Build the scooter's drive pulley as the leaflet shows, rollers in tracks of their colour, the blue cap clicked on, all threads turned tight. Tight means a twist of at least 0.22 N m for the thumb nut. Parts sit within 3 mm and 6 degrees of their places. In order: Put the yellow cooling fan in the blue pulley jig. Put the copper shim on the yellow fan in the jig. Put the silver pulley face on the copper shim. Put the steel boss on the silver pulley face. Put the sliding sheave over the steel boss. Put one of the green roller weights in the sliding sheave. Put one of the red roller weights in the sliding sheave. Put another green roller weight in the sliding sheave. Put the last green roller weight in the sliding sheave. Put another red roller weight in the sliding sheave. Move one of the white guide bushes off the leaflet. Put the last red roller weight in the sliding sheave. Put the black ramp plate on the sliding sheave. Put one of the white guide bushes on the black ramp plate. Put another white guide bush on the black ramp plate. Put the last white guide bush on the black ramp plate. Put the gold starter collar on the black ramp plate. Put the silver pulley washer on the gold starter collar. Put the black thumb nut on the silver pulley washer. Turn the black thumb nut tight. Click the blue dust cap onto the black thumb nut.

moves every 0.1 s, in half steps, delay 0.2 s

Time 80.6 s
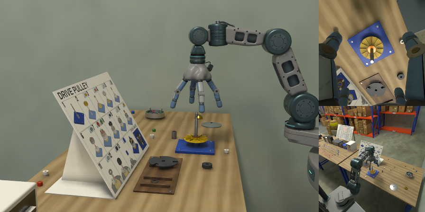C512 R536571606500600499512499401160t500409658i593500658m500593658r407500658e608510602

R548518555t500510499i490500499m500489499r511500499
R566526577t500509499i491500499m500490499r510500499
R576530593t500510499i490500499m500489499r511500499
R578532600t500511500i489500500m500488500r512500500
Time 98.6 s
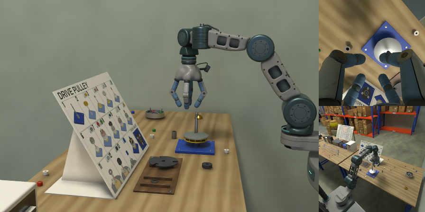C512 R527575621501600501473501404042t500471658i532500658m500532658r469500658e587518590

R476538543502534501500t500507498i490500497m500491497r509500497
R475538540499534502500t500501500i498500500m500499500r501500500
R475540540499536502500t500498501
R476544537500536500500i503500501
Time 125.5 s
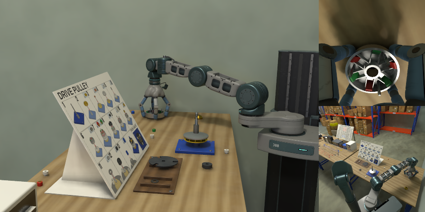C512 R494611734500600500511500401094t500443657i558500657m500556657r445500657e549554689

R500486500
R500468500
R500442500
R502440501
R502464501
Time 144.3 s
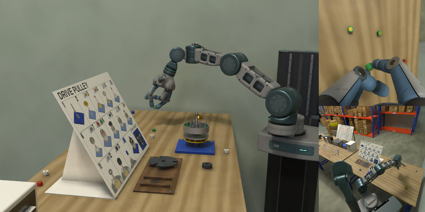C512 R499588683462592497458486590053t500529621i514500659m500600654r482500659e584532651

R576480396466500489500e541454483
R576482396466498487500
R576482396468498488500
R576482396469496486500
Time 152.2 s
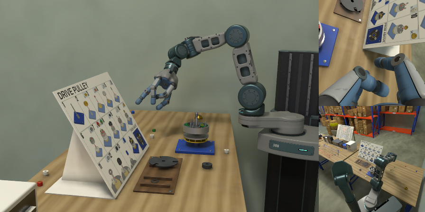C512 R491577632460576449418496558053t500529621i520500657m500600654r480500658e580508659

R380538515541480544500
R381544513544478541500
R384552510547476538500
R387558507549476536500
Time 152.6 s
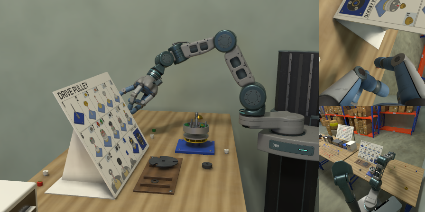C512 R465585637445575463417458537053t500529621i520500657m500600654r480500658e567514657

R389562501554476536500
R397566495554476534500
R418558493546482527500
R445542495534488519500
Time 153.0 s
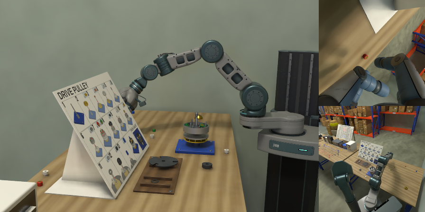C512 R442598639433571478427432502053t500529621i520500657m500600654r480500658e552526652

R472520496518494510500
R492508498507498504500
R500502500
hold
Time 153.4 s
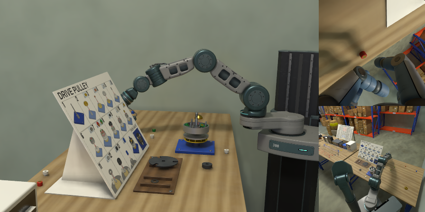C512 R434603638429569485433427486053t500529621i520500657m500600654r480500658e548532649

hold
R498514499
R496526501
R496534501
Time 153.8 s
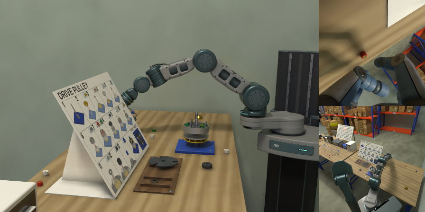C512 R434604638429568485433427486053t500529621i520500657m500600654r480500658e547533649

R500534500
R502528501
R500520500
R500510500
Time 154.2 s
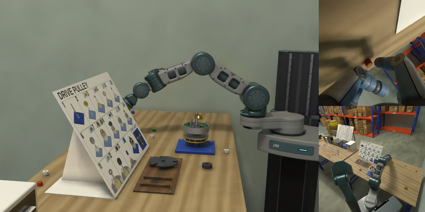C512 R434611638429568485433427486053t500529621i520500657m500600654r480500658e545536649

hold
hold
Ri496500500r504500500
hold
Ri496500500r504500500
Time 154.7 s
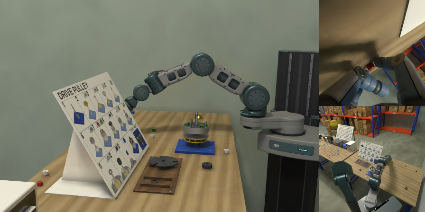C512 R434612638428568485433427486053t500529621i520500657m500600654r480500658e545537649

Ri496500500r504500500
Ri496500500r504500500
Ri496500500r504500500
Ri496500500r505500499
Ri495500499r506500498
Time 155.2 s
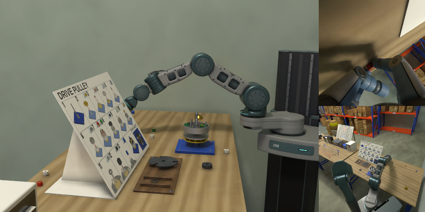C512 R434612638428568485433427486053t500529621i516500658m500600654r484500659e545536649

Ri494500498
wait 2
R500500500
R500496500
R500488500
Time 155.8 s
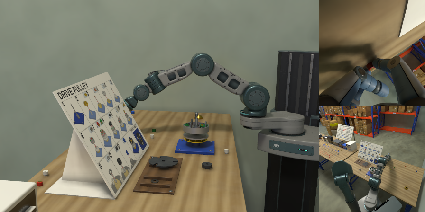C512 R434612638428568485433427486053t500529621i516500659m500600654r485500659e545536649

R500478500
R500462500
R500454500
R500466500
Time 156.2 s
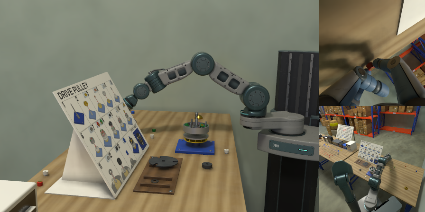C512 R434609638429568485433427486053t500529621i516500659m500600654r485500659e546535649

R500488500
hold
hold
hold
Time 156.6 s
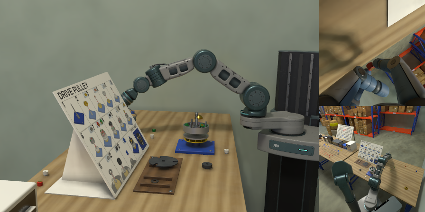C512 R434603638429568485433427486053t500529621i516500659m500600654r485500659e547533649

R522488503502500494500
R549476505504500487500
R578458505507498479500
R599448506510498476500
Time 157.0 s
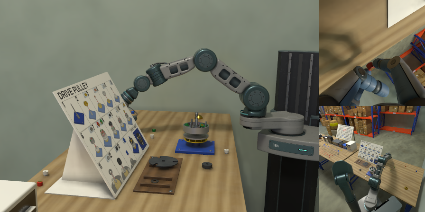C512 R438601639431571486430430485053t500529621i516500659m500600654r485500659e550529648

R609444507510498474500
R613444508509498471500
R612446510508498473500
R613446508508500473500
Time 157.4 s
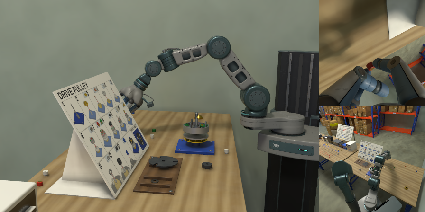C512 R460590640445583490420444480053t500529621i516500659m500600654r485500659e565515646

R615446507508500475500
R615448508508500475500
R614450510507500477500
R613450508507500479500
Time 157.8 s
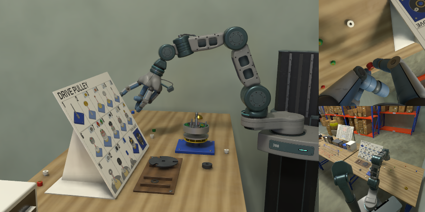C512 R484579642459591494412458478053t500529621i516500659m500600654r485500659e582507644

R615450508507500479500
R616450511505500478500
R616452511504500480500e575496502
R615454508504502480500e575502502
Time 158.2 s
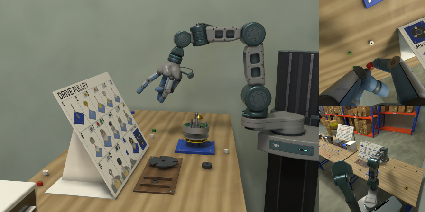C512 R508569644471596498407471476053t500529621i516500659m500600654r485500659e599504643

R617456509504504480500
R618460510502504482500
R618466510500504479500
R614474510501504477500e557516513
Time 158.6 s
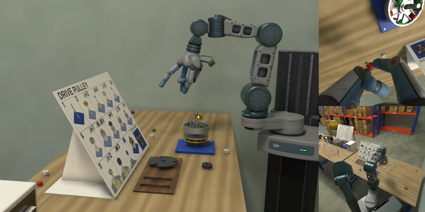C512 R533560645482598500404482477053t500529621i516500659m500600654r485500659e616505643

R588494506499504475500e531510522
R559510506499502477500e509504519
R529512503499500483500e495498511
hold
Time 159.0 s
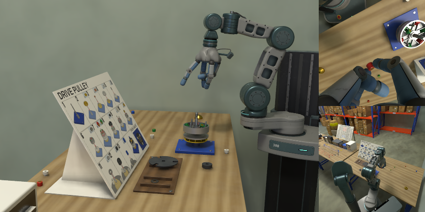C512 R552558647496600500402496480053t500529621i516500659m500600654r485500659e625508646

hold
hold
B500500501
B497500509
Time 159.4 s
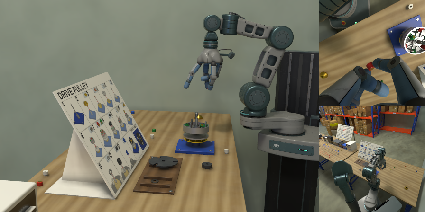C512 R553559647500600500402500479053t500529621i516500659m500600654r485500659e624508646

B493500524
B489500541
R503498499 B485499554
B483499563
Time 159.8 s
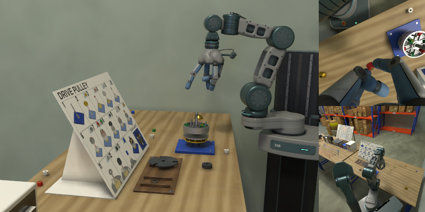C512 R556559643500600500404500473053t500529621i516500659m500600654r485500659e627508647

B481499566
B481499566
B483499562
B485499553
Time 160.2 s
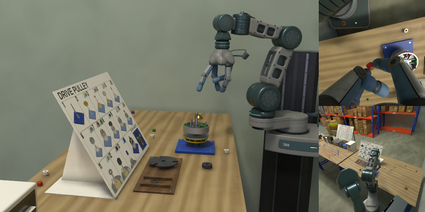C512 R566559632500600500411500454053t500529621i516500659m500600654r485500659e635508650

B488499539
B493500523
hold
R498502499
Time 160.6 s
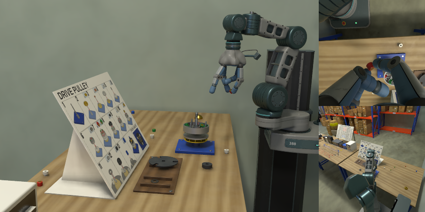C512 R574559626500600500417500444053t500529621i516500659m500600654r485500659e639508652

hold
hold
hold
R493504496497486510500
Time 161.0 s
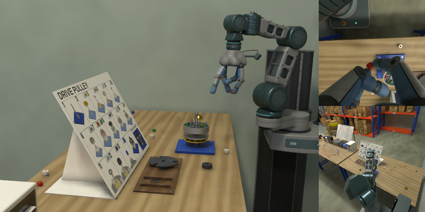C512 R573559626500600500417500444053t500529621i516500659m500600654r485500659e639508652

R486508491495472517500e529508486
R485510489496468520500e544504447
R487510488498470518500e545502430
R488510492501472517500e539502443
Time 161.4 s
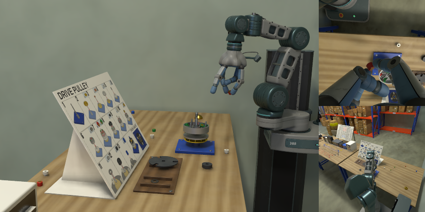C512 R571560624491600497428491432053t500529621i516500659m500600654r485500659e644509648

R488508498501474517500e531504468
R485510495502470520500e528504484
R474518490508452528500e533506489
R466526487514434536500
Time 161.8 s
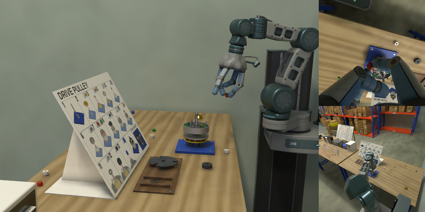C512 R567563623479598494445483418053t500529621i516500659m500600654r485500659e651509640

R462530488524428539500
R459532489530428537500
R461534490537428535500
R463532493540430531500
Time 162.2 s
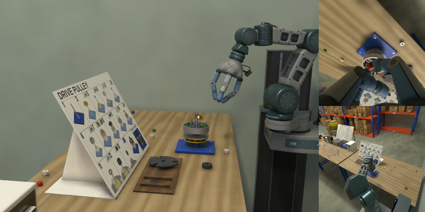C512 R559569620459591493495490401053t500529621i516500659m500600654r485500659e656511640

R462532494546432529500
R462532494550434528500
R464532495553434525500
R465532498554436521500
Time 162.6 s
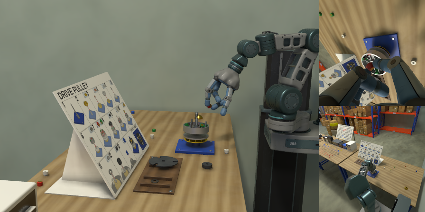C512 R550575619444583496542524413053t500529621i516500659m500600654r485500659e655510641

R465532498557438520500
R467530498555444519500
R475524499546456514500
R483516501531470509500
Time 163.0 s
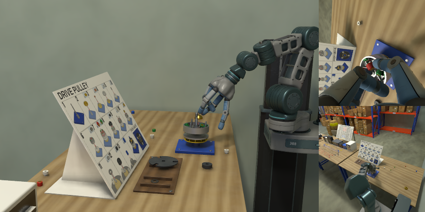C512 R543582619434575501567559455053t500529621i516500659m500600654r485500659e649507641

R492508500515484505500
R497502501
hold
hold
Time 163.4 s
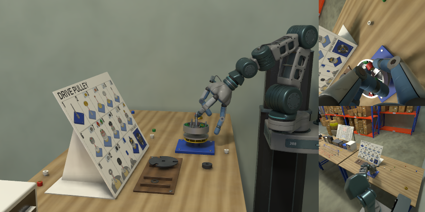C512 R541584619431572502569567474053t500529621i516500659m500600654r485500659e646507641

R501512498499494502500e513494464
R503524497499488504500e517490438
R505526497499490504500e509492450
R504518501e499496477
R499510502e497498489
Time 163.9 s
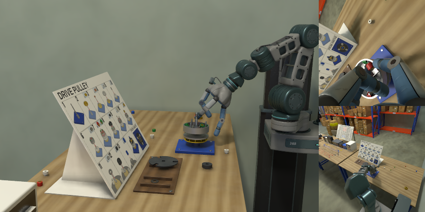C512 R541587618430571498570568477053t500529621i516500659m500600654r485500659e648505632

R500506500e496498492
hold
hold
hold
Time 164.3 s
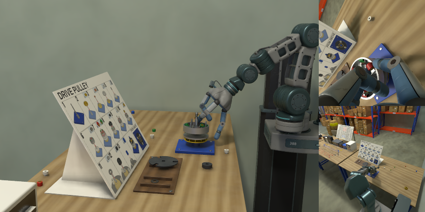C512 R541589618429571497569568478053t500529621i516500659m500600654r485500659e647505631

hold
Ri504500500r496500500
hold
Ri504500500r496500500
hold
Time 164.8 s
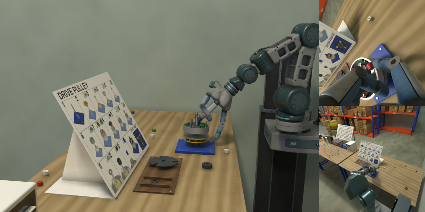C512 R541589618429571497569568478053t500529621i517500659m500600654r483500659e647505631

Ri501500499r499500499
hold
Ri500500499r500500499
Ri500500499
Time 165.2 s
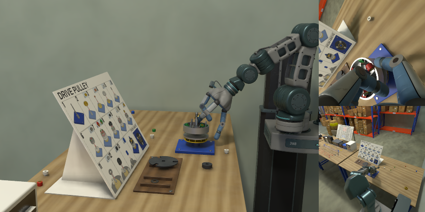C512 R541589618429571497569568478053t500529621i520500659m500600654r480500659e647505631

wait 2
R493500502
R489498503
R489496501e493498489
R496496499e500498487
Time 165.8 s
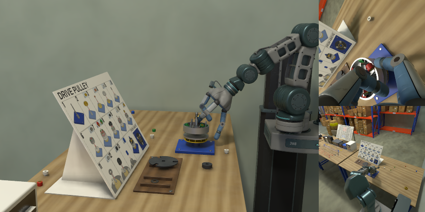C512 R540589619429571497569568477053t500529621i520500658m500600654r480500658e646505631

R499494496e500498492
R499496496e502498494
R498494493e502500494
R500494492e502500494
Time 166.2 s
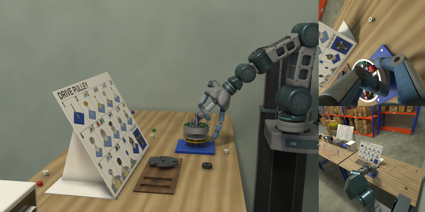C512 R539588618429571497569568478053t500529621i520500658m500600654r480500658e646504629

R500494494
R499494497
R501486504
R504474508
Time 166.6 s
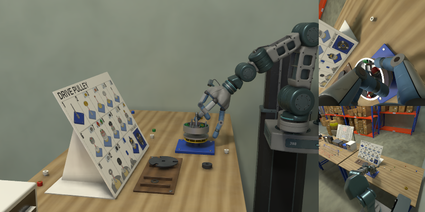C512 R539587617429571497569568478053t500529621i520500658m500600654r480500658e646504628

R513462506
R518456502
R517462499
R508472500
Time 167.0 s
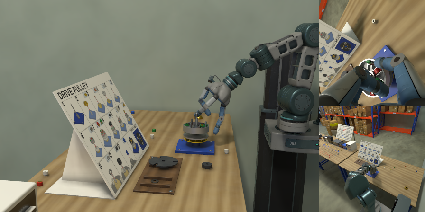C512 R541581618429571497569568477053t500529621i520500658m500600654r480500658e653505629

R502486501
hold
hold
hold
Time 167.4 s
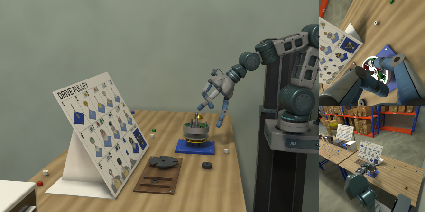C512 R543576618429571497569568478053t500529621i520500658m500600654r480500658e656506629

R514494509489510501500
R533488521476520503500
R549482538463534505500e572518476
R550482553454546507500e571518453
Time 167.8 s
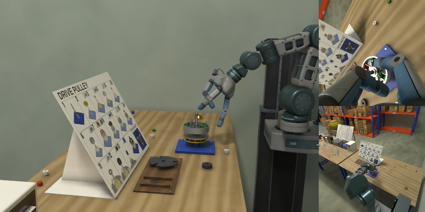C512 R546575620428570496567567467053t500529621i520500658m500600654r480500658e661507629

R530488566451552502500e534502446
R498496575453552498500e481488461
R462508576451550489500e427476486
R443518570447548483500e395478509
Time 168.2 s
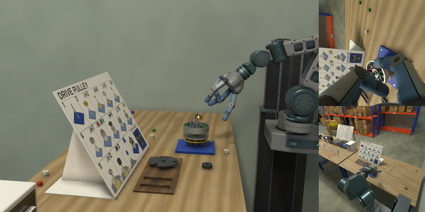C512 R552572633426567499546550427053t500529621i520500658m500600654r480500658e667508620

R430524564443542480500
R423528558441538480500
R418530554442534478500
R416532549441532475500
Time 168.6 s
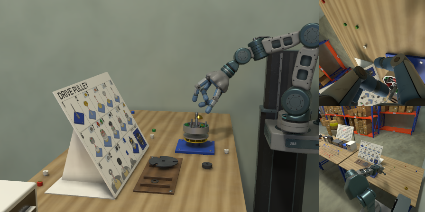C512 R538577646434575493522510403053t500529621i520500658m500600654r480500658e643504625

R412536546439528473500
R408540547437524472500
R404544548436520470500
R400550546437518468500
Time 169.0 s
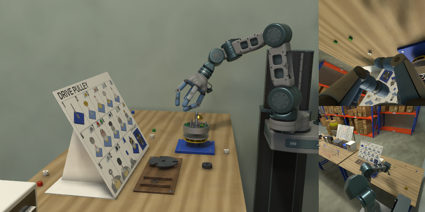C512 R521584656446579472499466406053t500529621i520500658m500600654r480500658e613507646

R398560544441514467500
R402568539446510466500
R428564528456506472500
R459554517471504480500
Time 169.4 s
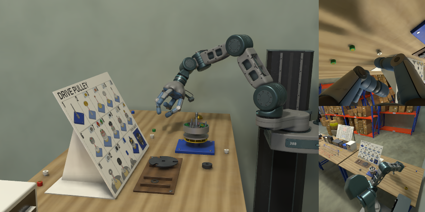C512 R500596664460573445476434429053t500529621i520500658m500600654r480500658e581523677

R484528503484502491500
R494510498
hold
hold
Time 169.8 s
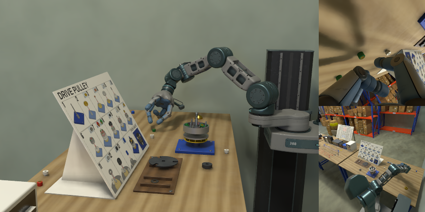C512 R495603667467569435467427440053t500529621i520500658m500600654r480500658e571532689

hold
R497512501
R497526503
R497534503
